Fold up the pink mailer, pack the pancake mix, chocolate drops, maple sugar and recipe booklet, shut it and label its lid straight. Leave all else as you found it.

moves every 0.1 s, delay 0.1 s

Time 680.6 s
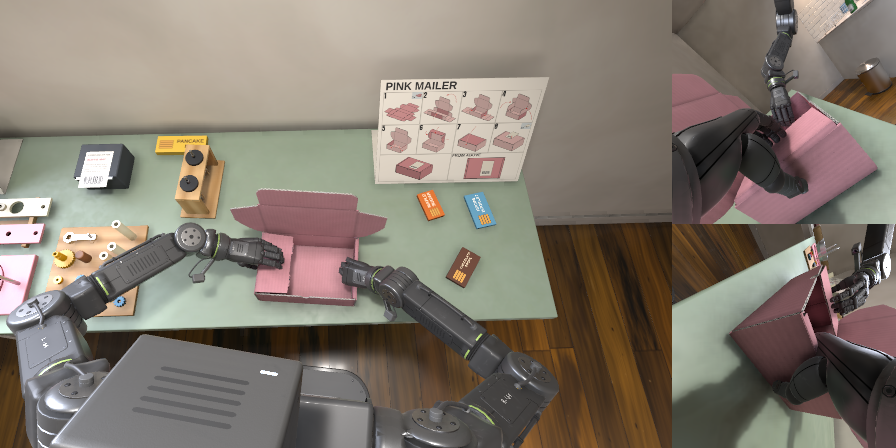C567 R514754321504590543401499511005t511531603i517548604m503550604r489550601l477550592e583688251 L459739322538592498408538505061t513497604i517424605m503423605r490424602l477424591e375680277

L506513500503496518500m500505500r500504500l499504500e502487518
L504513501505497520500t500499500i500501500m500500501r500506500l499502499
L503512501507498521500t500491500i500503500m500500501
L502511502509499520500
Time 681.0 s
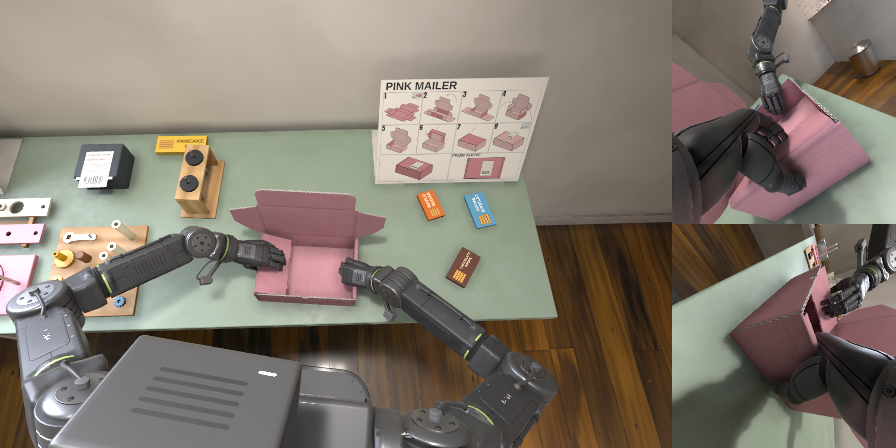C567 R514754321505590543401500511005t511531603i517548604m503550604r489550601l477550592e583689251 L459744322518598503402518502051t513492604i518430605m503427606r490431602l477432593e376676282

L501510502511499519500t500492500i500505501m500503500r500503500l500501499
L501509503512498517500t500493499i500505500m500504499r500503500l500502500
L500508504513498515500t500493499i500506500m500504499r500504500l500503500
L500508504513497513500t500492499i500506499m500504499r500504500l500503500
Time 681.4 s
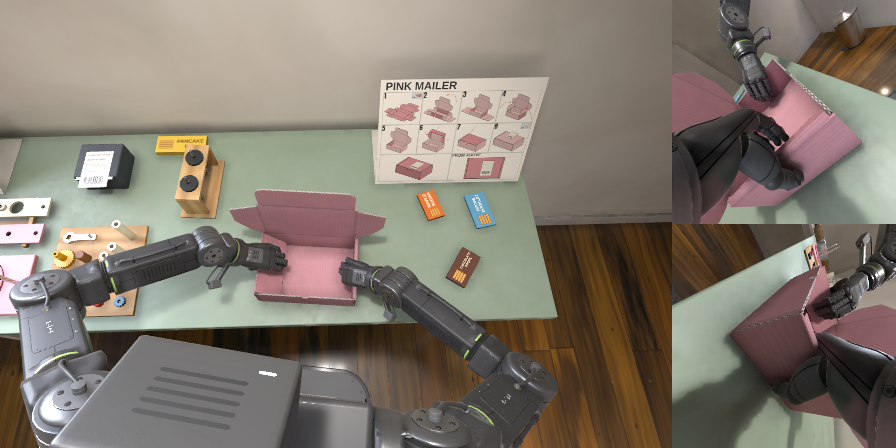C567 R514754321505590543401500511005t511531603i517548604m503550604r489550601l477550592e583689251 L458746323501599513400500502042t513487604i518434605m503430605r490434602l477433592e377675285

L499508504514498510500t500491499i500506500m500504500r500504500l500503500
L498509503513498506500t500490499i500506500m500504500l500503500
L496508501512499500500t500490499i499506500m500504500r500503500l500503500
L494507500511501495500t500489498i499507499m500504500r500503500l500503500
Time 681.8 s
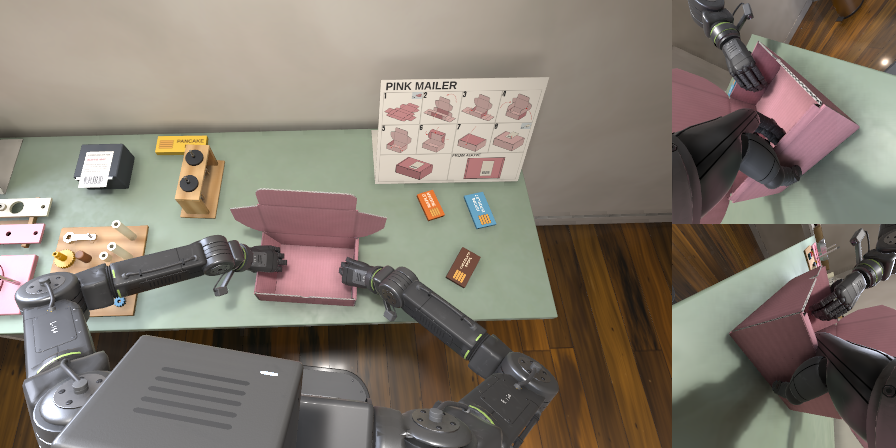C567 R514754321505590543401500511005t511531603i517548604m503550604r489550601l477550592e583689251 L457749325490596526400490499032t513481604i518439605m503435605r490438602l477437592e378676285

L493507499510502491500t500488498i499507499m500505500r500504500l500504500
L493506499508503490500t501488497i500508498m500505499r500504500l500504500
L494508499507503492500t501489497i500510497m500505499r500504500l500504500
L494510500507502495500t502490497i500512497l500503500
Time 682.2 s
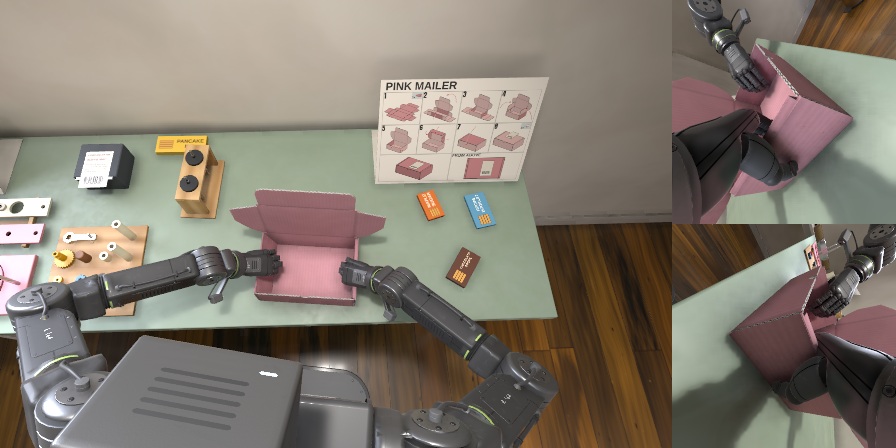C567 R514754321505590543401500512005t511531603i517548604m503550604r489550601l477550592e583689251 L455751325500593537400500501020t512474603i517441605m503441604r490443603l477442592e374677280

L495512499507501498500t502491498i500513497m500503500r500504499
L496513499506500500500r500505499
L496513499504500500500m500502500l500502500
L497513500t501493499i500510498m500502500
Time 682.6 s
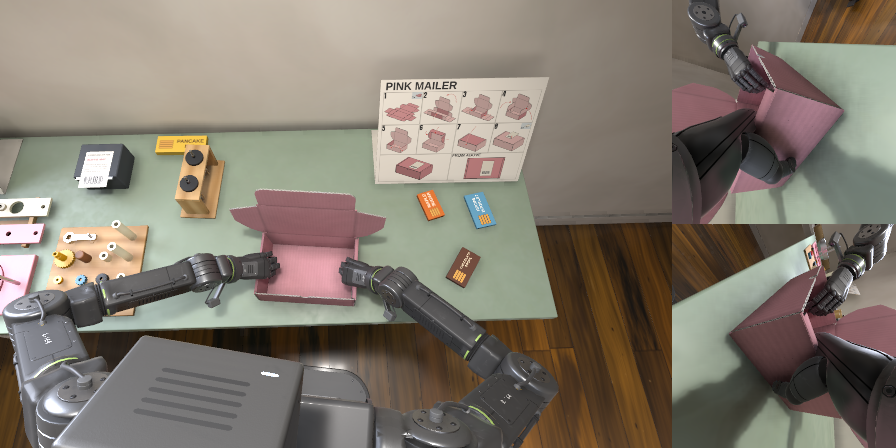C567 R514754321505590543401500512005t511531603i517548604m503550604r489550601l477550592e583689251 L454753325503590543400502502013t513470602i518446604m504443604r490446602l477444592e373678277

L497513500m500502500r500503499l500503500
L497515500t502490497i500506499m500502500
L497516500t502488496i499506498m500503499l500503500
L496516500
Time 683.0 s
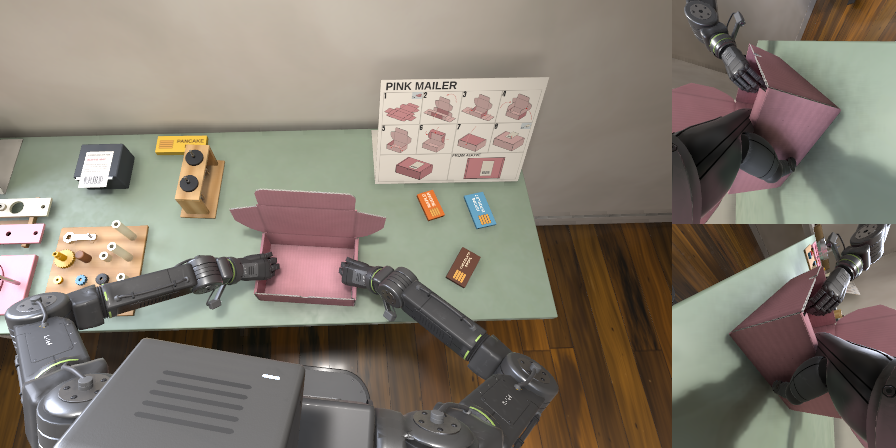C567 R514754321505590543401500512005t511531603i517548604m503550604r489550601l477550592e583689251 L454754325503590543400502501009t512470603i518451604m504446604r490448601l477447592e373679277

L497516501i500505499m500502500
L497516501
hold
hold
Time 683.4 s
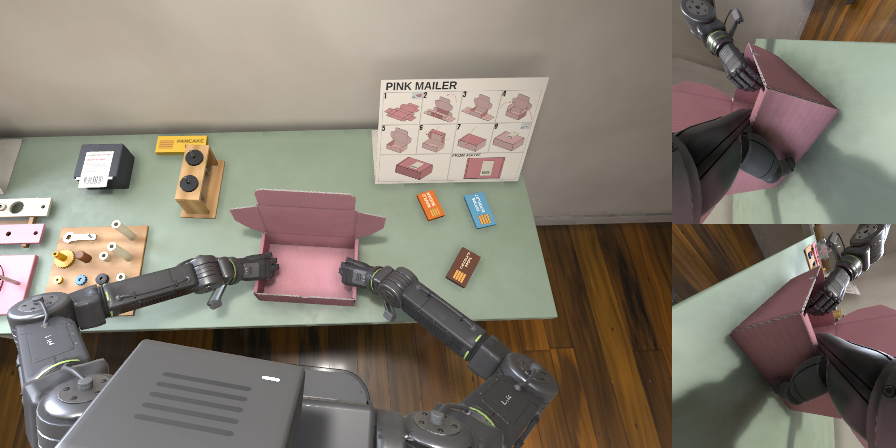C567 R514754321505590543401500512005t511531603i517548604m503550604r489550601l477550592e583689252 L454754325501591542400501501007t511470603i518453604m504448604r490449601l477448592e374679277

hold
R502505500t502507498i500497499r500499500 L497508501t502494498i500501499
R502502500t499500500i500499500m500499500r500499500l499500500 L497502501t501500500i499500500
R502500499t500499500i500501500m500501500r500501500l500501500 L497499501t500501500i500499500m500499500r500499500l500499500
R503497499t500498500i500502500m500502500r500502500l500502500 L497496501t500502500i500498500m500498500r500498500l500498500
R503494499t500498500i500502500m500503500r500503500l501503500 L497493501t500502500m500497500r500497500l500497500
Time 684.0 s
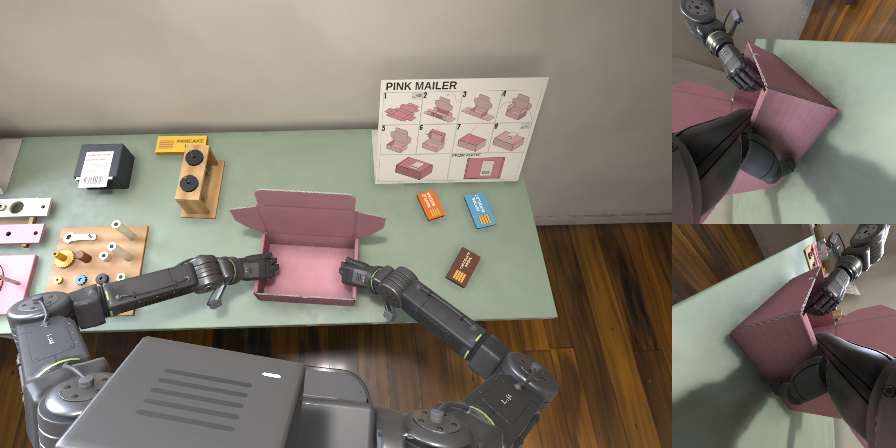C567 R514754321505590543401500511007t511529604i517549605m503550605r489551602l477551592e583689251 L454754325501591542400501501009t511471603i517451604m504448604r490449601l477448592e374679277

R502489499500499502500t500498500i500503500m500503500r500503500l500503500 L498489500501501499500t500503500i500498500m500496500r500496500l500496500
R500478501493499502500t501491500i500510500m500509500r500508500l500508500 L500478501494501499500t501510501i500489501m500491501r500490501l499488500
R498466503485499502500t501485501i500518500m500514501r500510500l499515500 L501467502486501500500t501516501i500480500m500485501r500488501l499486500
R499457504479499502500t501482501i500518501m500515501r500514500l500514500 L500457504479500501500t501516501i500482500m500487501r500488501l500485500
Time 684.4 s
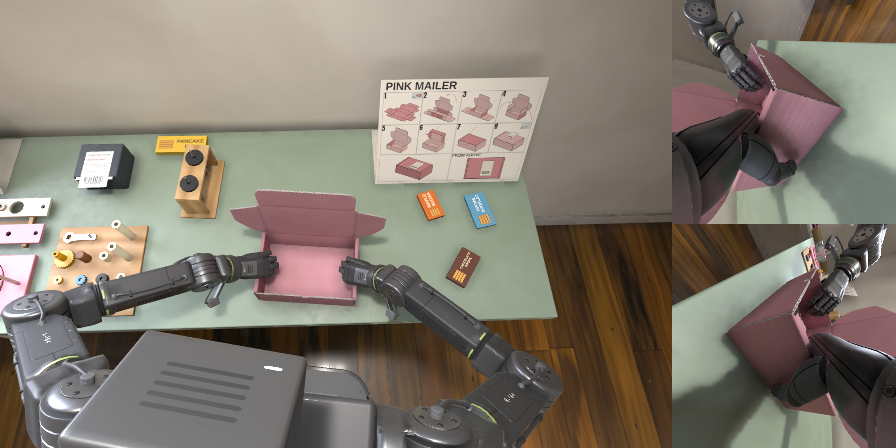C567 R515751321503591542401499511015t511526604i517554605m503555605r489555602l477555592e585687251 L454751325502591542400501501018t511475603i518446604m504443604r490443601l476443592e372677277

R502453504476499502500i500511500m500511500r500512500l501511500 L497454504475500501500t501511501i500490501r500490500l501491500
R511458501475499502500i500503500l501506499 L488458503475501502500r500494500
R519466499476499502500l500504499 L481466501476501501500
R521480498480499501500 L480480500480502501500i500501500m500499500
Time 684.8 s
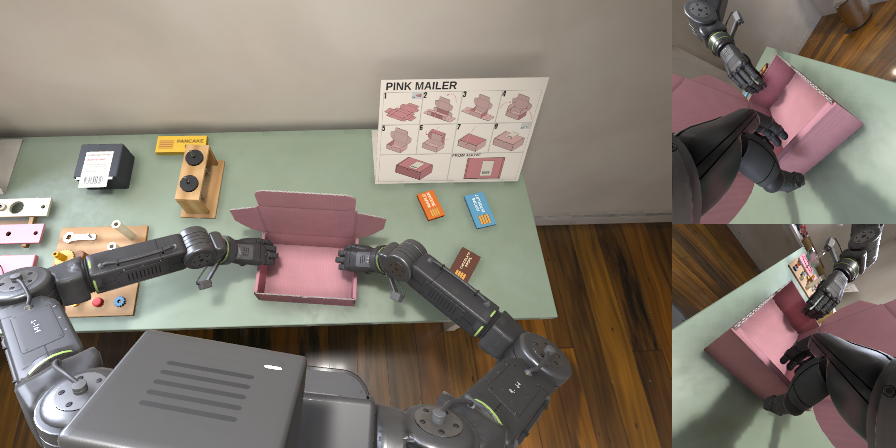C567 R515738322502598520401499510049t512509605i517571605m503570605r489570602l478571592e586681259 L453739326500598520400500501049t512491604i518429606m503430605r490430602l476428592e371667284

R517493498485499501500 L484492499484501500500
R510500499 L490499500
hold
R502501500498500500500 L498501500498500500500
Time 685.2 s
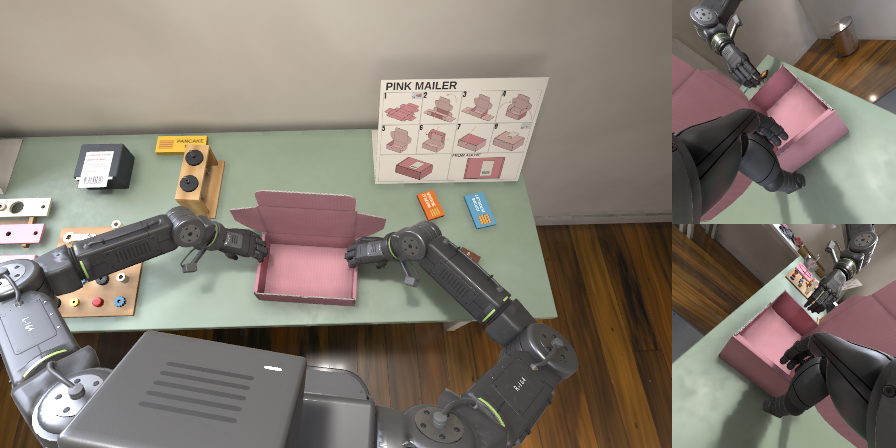C567 R521734321500600502400500509050t512508605i517570605m503571605r489571602l477573591e587678262 L447734326500600502400500502049t512492605i518430606m503430605r490429602l477428592e370663286

L500500499
hold
hold
hold
hold
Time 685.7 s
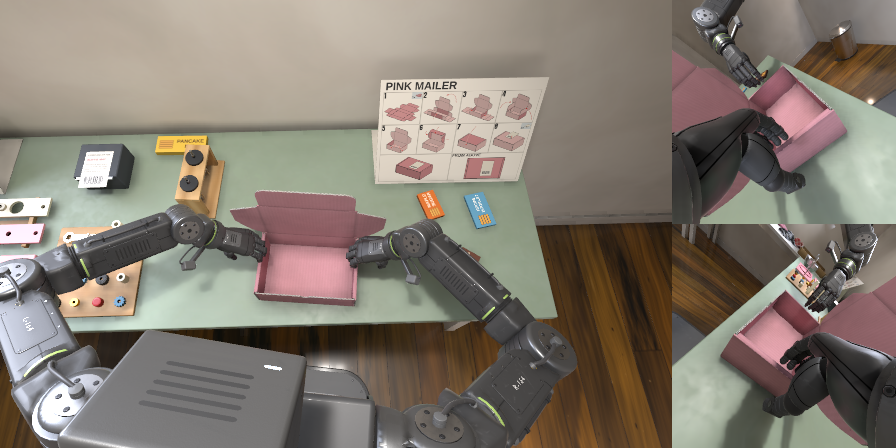C567 R521734321500600500400500509050t512508605i517570605m503571605r489571602l477573591e587678263 L447734326500600500400500502049t512492605i518430606m503429605r490429602l477428592e370663286

L500500498
hold
L500500497
hold
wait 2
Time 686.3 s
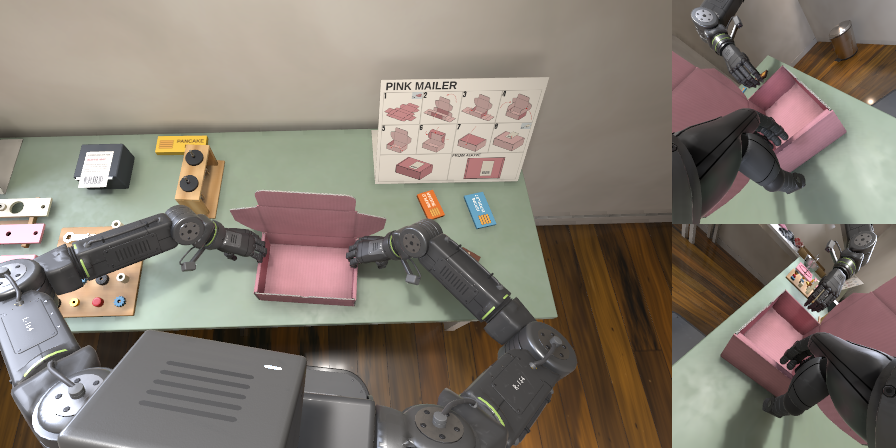C567 R521734321500600500400500509050t512508605i517570605m503571605r489571602l477573591e587678263 L447734326500600500400500502049t512492605i518430606m503429605r490429602l477428592e370663286

R500505498 L500505499
R500510498 L500510499
R500513497 L500513499
R500513498 L500513499
R501513498m500500501 L500512499
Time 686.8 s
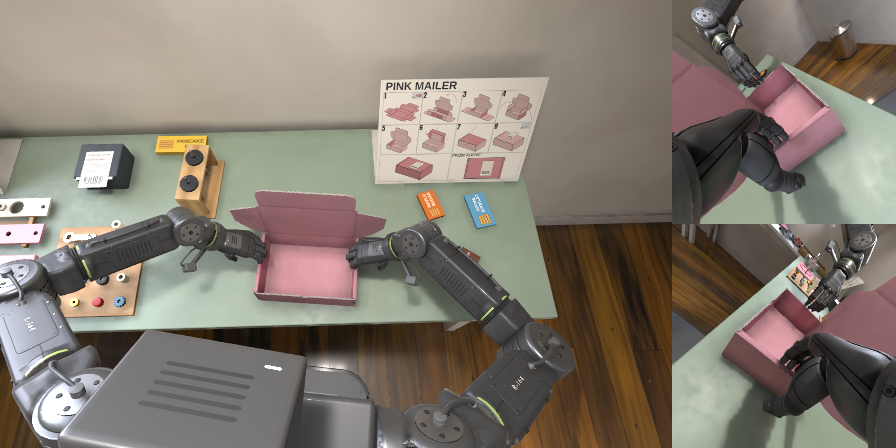C567 R521736321500600500400500509049t512508605i517570605m503570604r489571602l477573591e586679262 L447736326500600500400500502049t512492605i518430606m504430605r490429602l477428592e371664286

R501513499 L500514499i500499500
R501513499499500499500i500501500m501501503 L499514499i500499500
R501513500 Lm500498502
Ri501500501m501505504 Li500498501
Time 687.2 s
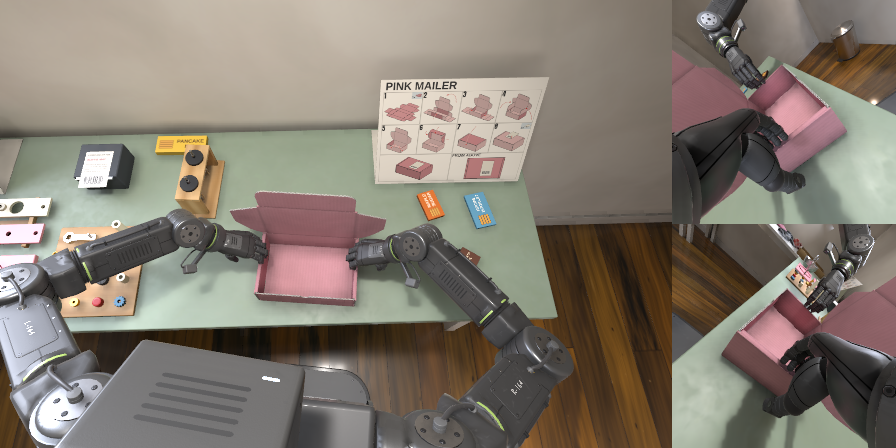C567 R521737321498600501400498510048t512508605i517571605m503567602r489571602l477573591e586679262 L447737325502600501400502502048t512492605i517431605m503431604r490429602l477428592e371665286

hold
Ri501498500m500507505 L499514500m500497503
Rm500508506 Li501498501
Rm500509506 Li501497501
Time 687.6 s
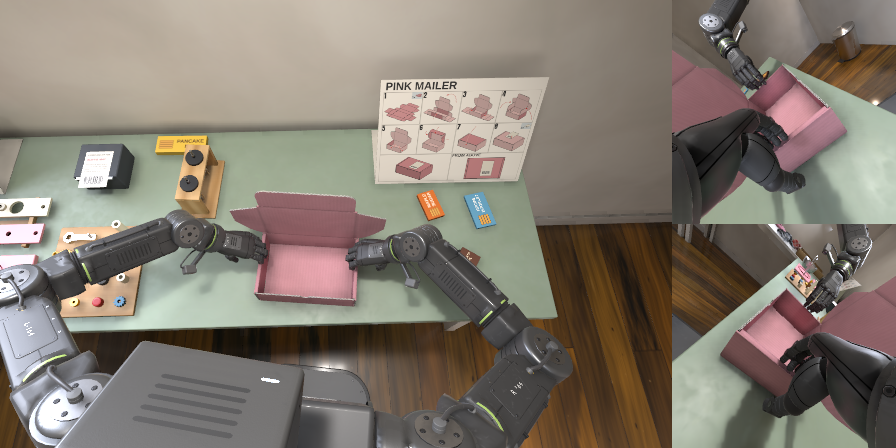C567 R521738321498600502401498510048t512508605i518572606m504566602r489571602l477573591e586680262 L447737325503600501400503502049t512492605i517430605m503431604r490429602l477428592e371665285

Ri500497500m500510506 Lm500496504
Rm500512507
hold
Ri499497501m500513507 Lm500495504
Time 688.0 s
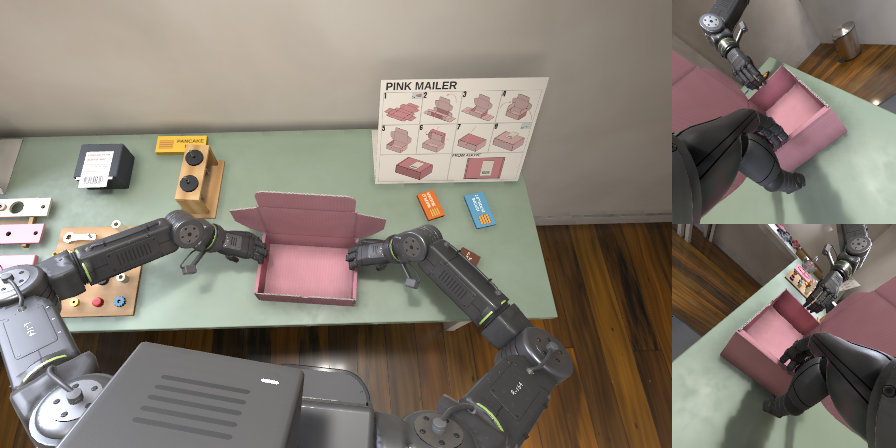C567 R521737321498600502401497510048t512508605i518571605m504566603r489571602l477573591e586680262 L447737325503600501400503502048t512492605i517431605m503431604r490429602l477428592e371666285

Rm500514506 Li501496501
R502512500i499497500 L499512500
R502503500m500515505 L499503500m500494504
R502493499499500497500m500515504 L499493500500501504500i501495500
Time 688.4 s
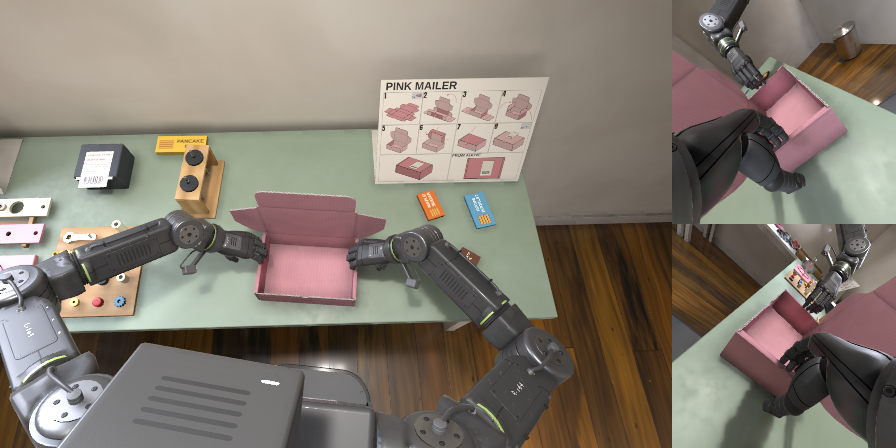C567 R521737321497600502401497510048t512508605i517571606m504566604r489571602l477573591e586680262 L447737325503600501400503502049t512492605i517430606m503430604r490429602l477428592e371666285

R501484498506500497500m500515504 L499484499506501503500m500494504
R499476496513500497500i500500499m500515502 L499475496513501502500i500499499
R494467490517500496500i500502500m500505500 L495467490514500501500i500503499m500498500
R488463479516500496500m500493498 L489461483511500500500m500503498
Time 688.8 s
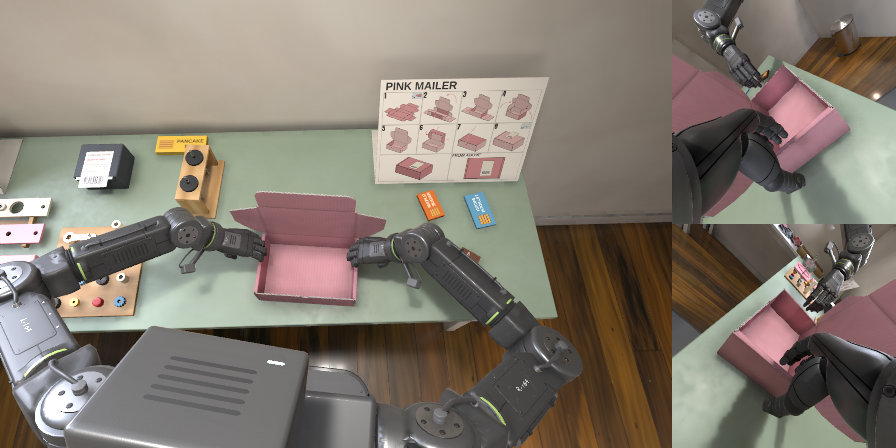C567 R521733322500600509400499510054t512508605i517569605m504581608r489571602l477573591e589678260 L447733326501600508400501503053t512492605i518427606m503425609r490429602l477428592e369663284

R476469461512502497500m500490497 L484457478510499499500i499502500m500504497
R466479448509504500500 L481455477511499498500m500503498
R464488445507506502500m500496499 L482459479513499498500
R468493452507506503500 L485466482513499498500
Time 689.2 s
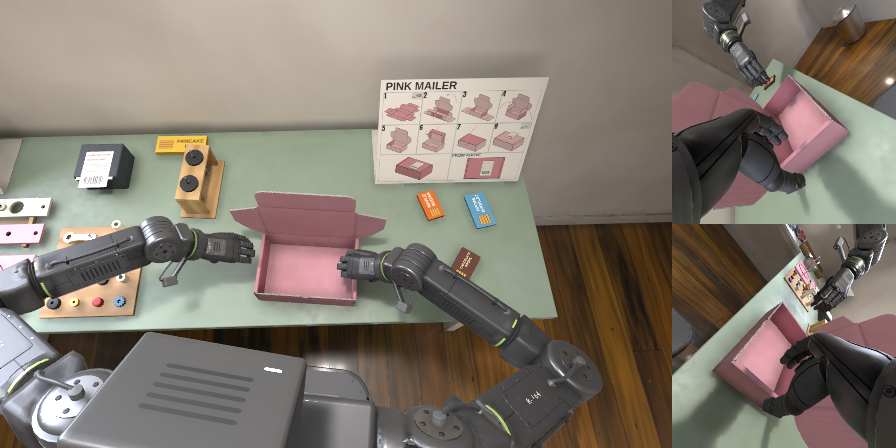C567 R514723310504597522401501512050t512508605i517571605m504572606r489571602l477573591e593675255 L442719320502598521400501502050t512492605i517429605m503429606r490429602l477428592e361655276

R479495467505505502500m500499500 L491478487510499499500
hold
R496499493 L499496497
hold
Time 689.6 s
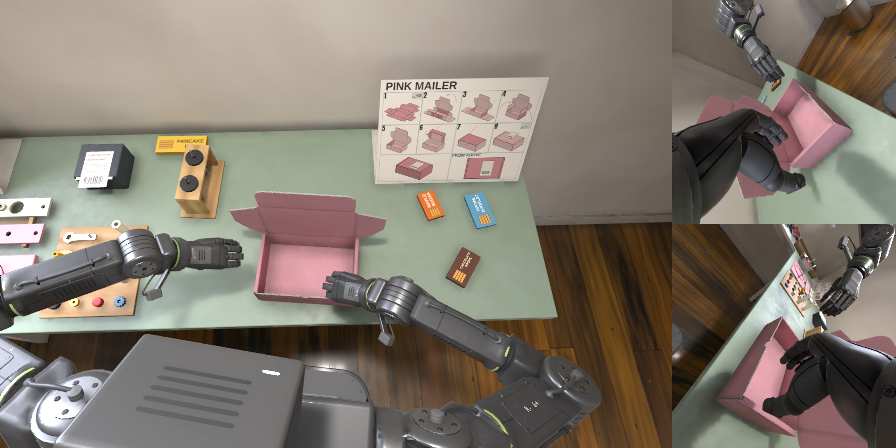C567 R508722300503596527402498518050t512508605i517571605m504571606r489571602l477573591e593678249 L439712317503595531400502501050t512492605i517429605m503429606r490429602l477428592e355649268

hold
hold
hold
L500500498
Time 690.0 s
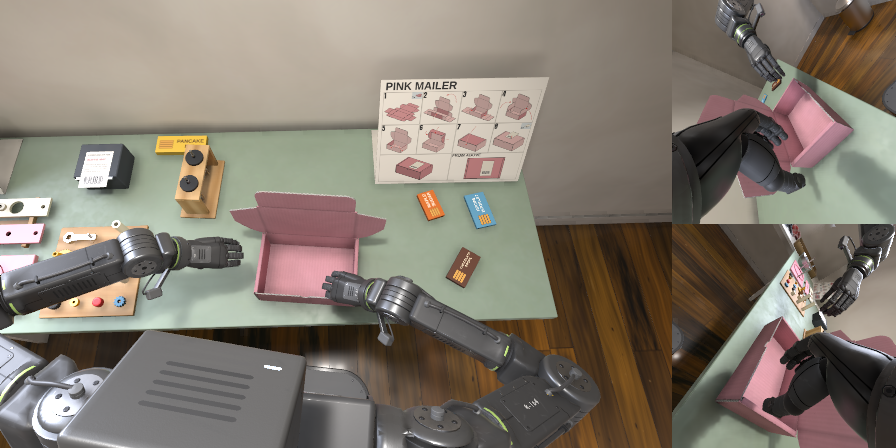C567 R507722301503596527402498518050t512508605i517571605m504571606r489571602l477573591e593678249 L439712317503595531400502501050t512492605i517429605m503429606r490429602l477428592e355649267

hold
R501501499 L500501498
hold
hold
R500500498
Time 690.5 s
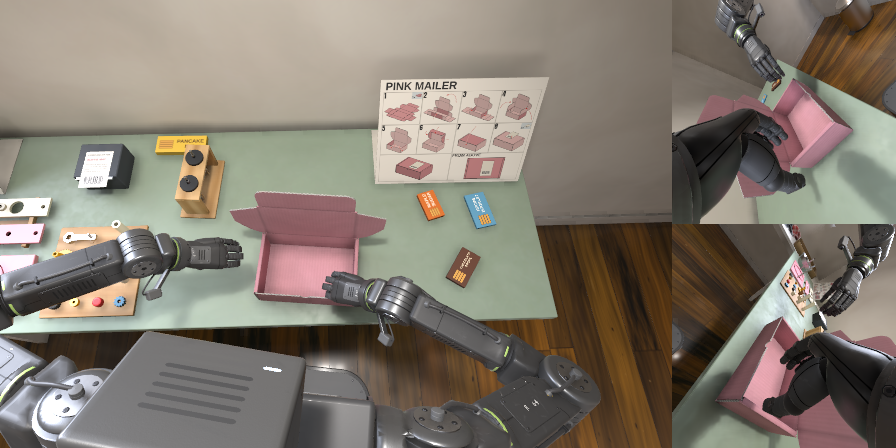C567 R507722300503596527402498518050t512508605i517571605m504571606r489571602l477573591e593678249 L439712317503595531400502501050t512492605i517429605m503429606r490429602l477428592e355649267

L500500499
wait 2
B501502500
B503507501
B505515502
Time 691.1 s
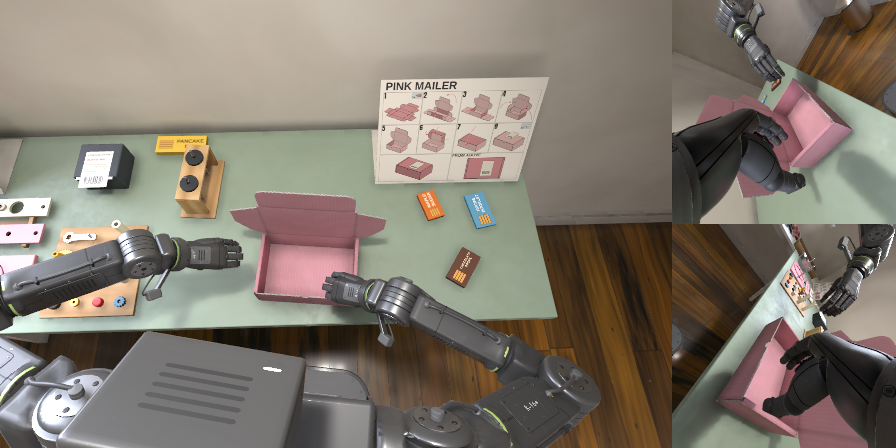C567 R507722300503596527402498518050t512508605i517571605m504571606r489571602l477573591e592678249 L439712317502595531400502501050t512492605i517429605m503429606r490429602l477428592e354649268

B508524504
R496500500500500500500 B511532505
B514539506
B516546507
